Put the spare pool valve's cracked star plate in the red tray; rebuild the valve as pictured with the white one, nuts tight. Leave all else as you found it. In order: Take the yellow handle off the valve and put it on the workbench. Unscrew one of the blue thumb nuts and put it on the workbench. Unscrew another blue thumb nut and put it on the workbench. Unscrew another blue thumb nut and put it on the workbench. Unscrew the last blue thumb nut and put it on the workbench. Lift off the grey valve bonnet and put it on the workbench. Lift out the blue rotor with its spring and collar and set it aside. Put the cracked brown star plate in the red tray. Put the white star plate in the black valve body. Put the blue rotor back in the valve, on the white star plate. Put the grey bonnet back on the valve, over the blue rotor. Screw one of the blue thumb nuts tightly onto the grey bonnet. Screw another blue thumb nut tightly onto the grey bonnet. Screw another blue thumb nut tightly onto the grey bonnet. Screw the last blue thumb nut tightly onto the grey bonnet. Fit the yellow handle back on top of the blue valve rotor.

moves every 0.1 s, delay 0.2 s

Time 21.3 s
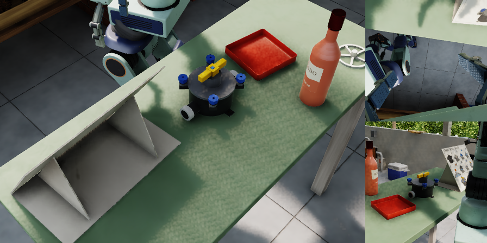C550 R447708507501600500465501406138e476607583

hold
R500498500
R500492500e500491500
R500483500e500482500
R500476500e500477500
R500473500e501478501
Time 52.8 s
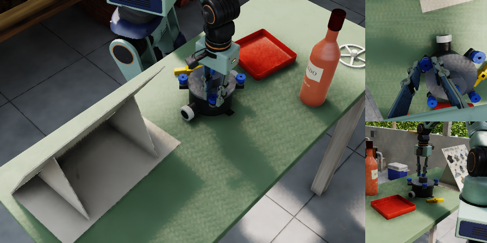C550 R519724458500600500420500560027e479608521

R501500499500449500491
R501500499500447500500
R501500499500447500500
R501500499500447500500e483509493
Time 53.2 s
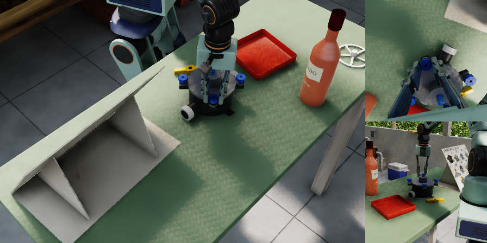C550 R518724458500600500400500503026e474610519

R502500499500448500500
R502500499500448500500
R502500499499447500500e484511493
R503500500499448500500
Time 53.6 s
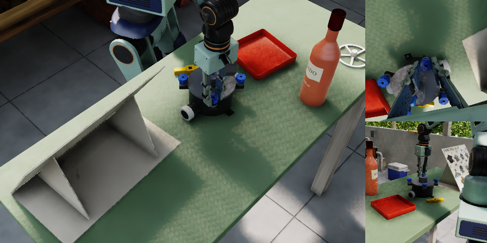C550 R518724458500600500426500432026e467613516

R503500500499447500500
R503500500499446500500e486512493
R503500500499447500500
R503500500499447500500
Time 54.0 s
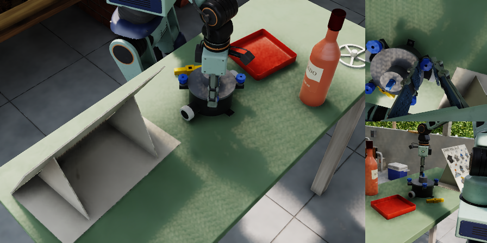C550 R518724458500600501495501400026e461618513

R503500501499447500500e487513494
R503500501499448500500
R503500501499447499500
R503499501499448499500e487514495
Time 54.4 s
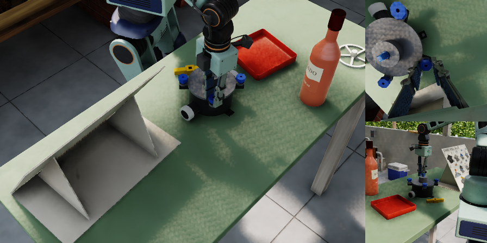C550 R518724457500600501567501425026e456623510

R502499501500448500500
R502499501500447500500e489516494
R502499501500448499500
R502499502500448499500
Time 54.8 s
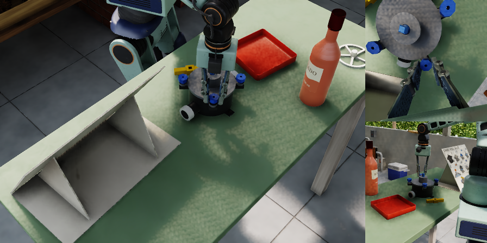C550 R518724457499600500600501493026e451629508

R502499502500447500500e492516494
R501499501500450500500
R501499501501470500500
R501499501500489500500
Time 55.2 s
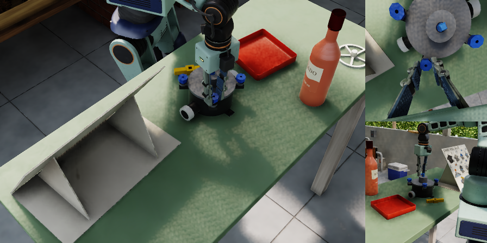C550 R518723458500600499576501565026e447635506

hold
hold
R501495501501501499500
R501489500501505499500
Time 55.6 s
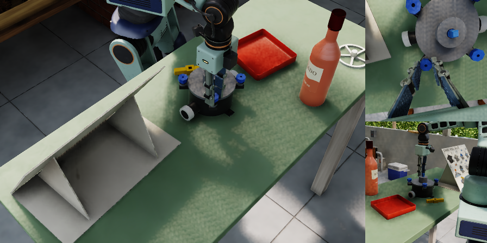C550 R518723458500600499563501577026e446637505

R501487500500519500500
R499489498500534500500e505487505
R498490496500544500500e505487505
R497490494500548500500e507487505
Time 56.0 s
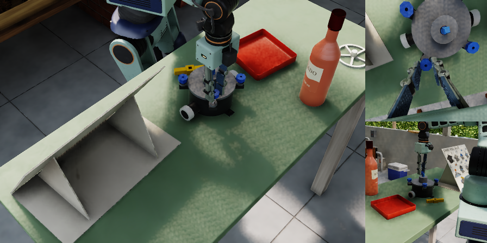C550 R519719458500600500577500563026e447634506

R496492492500550500500
R496494491500550500500
R495496489500551500500
R495499489500550500500e509493502
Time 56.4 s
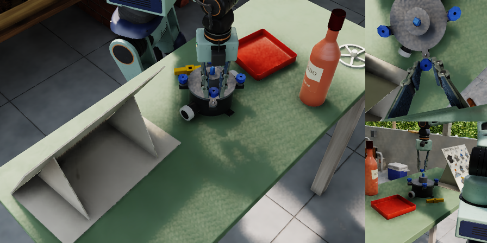C550 R517715455500600500600500496026e450628509

R495502489500550499500
R495505489500551499500
R495506490500551500500
R496507490500551500500e511497499
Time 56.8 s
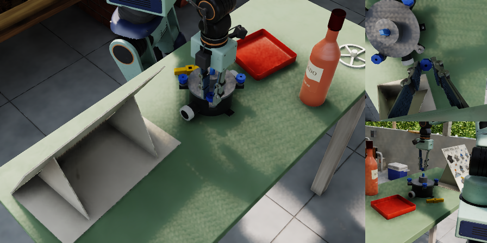C550 R515715450500600500571500429026e454624510

R496508491500550500500e510498499
R497509492500551500500e511497499
R498509494500551500500e511497500
R498511495500551499500
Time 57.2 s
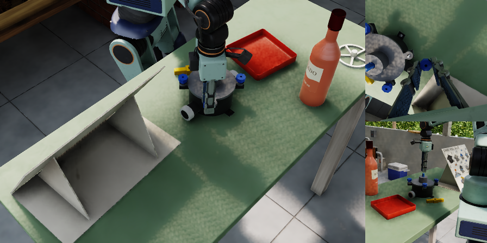C550 R514719446500600500502500400026e459623510

R497512496500551499500
R498512496500551500500
R499512497500551500500
R499514498500548500500e511499499
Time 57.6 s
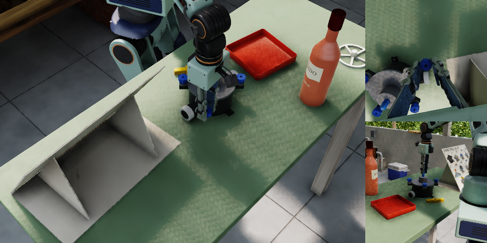C550 R513723444500600500433500426026e464621510

R499524500500536500500e507506495
R500535500500521500500e505513491
R500538500500509500500
R500532500
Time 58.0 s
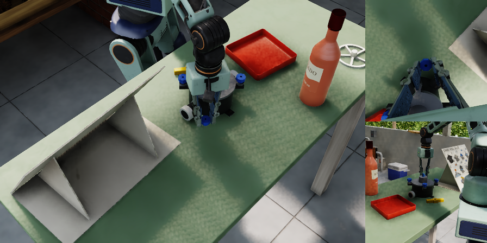C550 R513732443500600501402500478026e469622509

R500522500
R501512500499500500513
R500505501
hold
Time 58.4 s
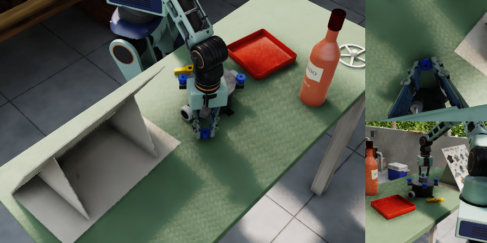C550 R513744443500600500402500483026e471628505

hold
hold
hold
R500494500
R500487500500501500500
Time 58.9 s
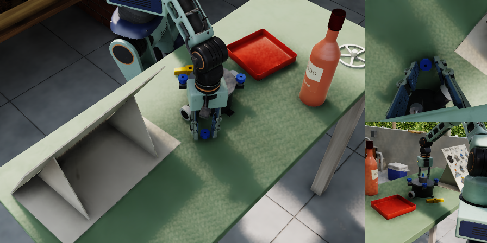C550 R513745443500600500402500483039e471628505

R501477501500510500500
R502468502500520499500
R506462508500532499500e506476517
R511460515500542500500e511472521
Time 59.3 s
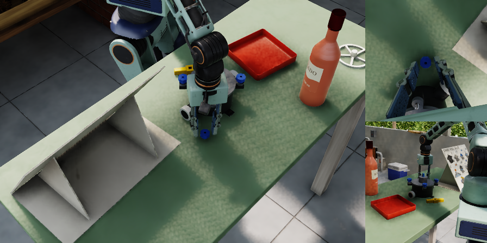C550 R513740443500600500401500489039e472625507

R517462521501547500500
R520467525501547500500
R522471529501549499500
R524474532500548499500
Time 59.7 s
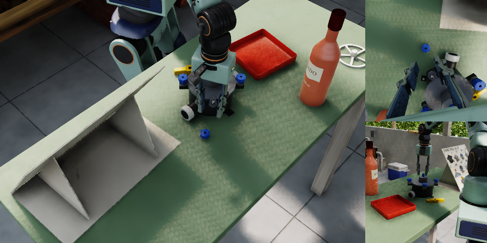C550 R517723449500600500410500544039e476613516

R526478533500548500500e518479528
R526483533501547500500
R527489534501547500500
R526493534501544499500
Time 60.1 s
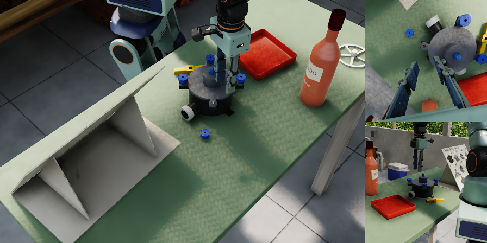C550 R527712463500600499461501592039e484602529

R521501527500537499500
R513509517500528500500
R507514509501516500500
R502513503e500504493
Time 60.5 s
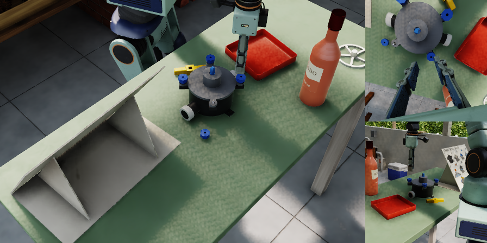C550 R537709477500600499524501597039e491597539

R499508500
hold
hold
hold
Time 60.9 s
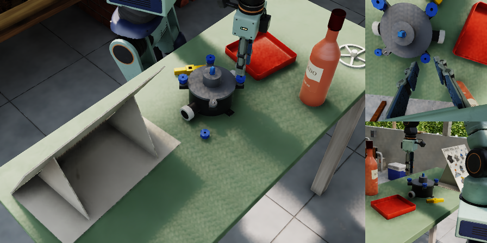C550 R539714479500600500538500593039e493598537

R500505500
R500511500
R500518500
R499523499
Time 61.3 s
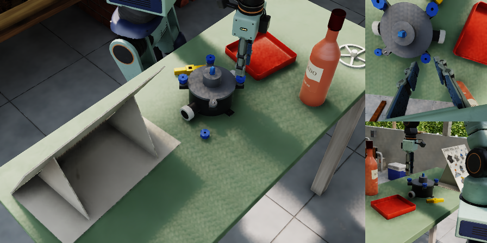C550 R539715479500600500537500593039e493598537

R499521500
R500514500500499500478
R500506500
R500502500500495500500
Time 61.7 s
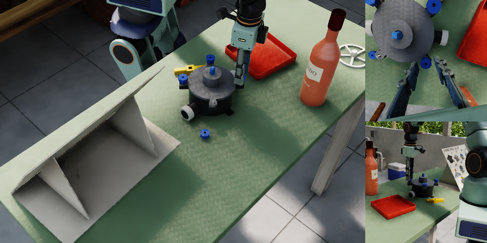C550 R539723479500600500537500593039e495601534

R500500500500477500500
R500500501500458500500
R500500501500449500500e486503492
R500500501500447500500
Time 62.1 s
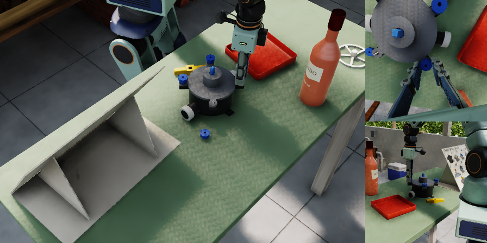C550 R539725479500600500523500597025e495602532

R500500500500447500490
R500500500500447501500e486504490
R501500500500448500500
R501500500499447500500
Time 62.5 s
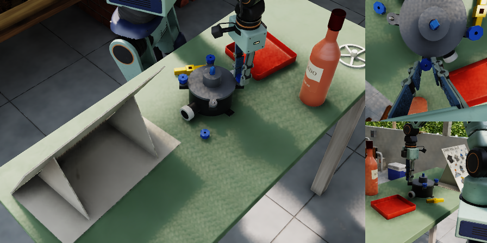C550 R539725479500600500448500586025e489603529

R501500500499447501500e487506491
R501500500499448501500
R501500500499448500500
R502500500499447500500e487508491
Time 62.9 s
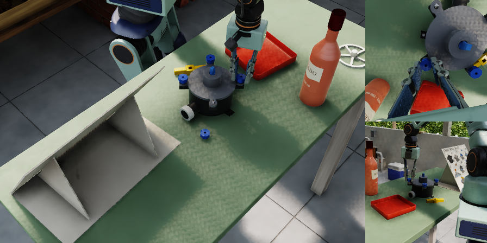C550 R539725479500600501403500524025e483605525

R502500500499446500500
R502500500499448500500e486509490
R502500500498447500500
R502500500498448500500e486510490
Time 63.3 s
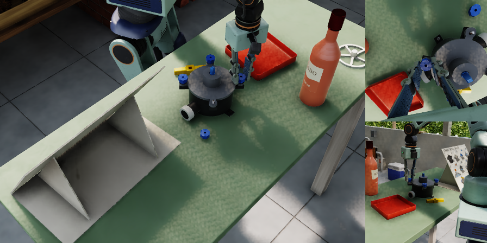C550 R538725479500600501414501448025e477609520

R503500500498448500500
R503500501498448499500
R503500501498447499500e486512491
R503500501498448499500
